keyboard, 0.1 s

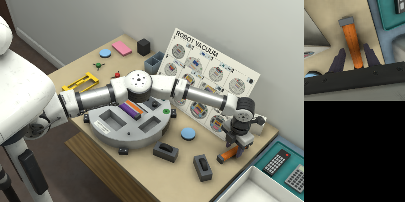R 308 1074 787, 1 100 0, 54 0 -84, 46. Base. Camera 1906, 0 72 70, 100 0 0

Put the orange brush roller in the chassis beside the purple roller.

> f2 x32
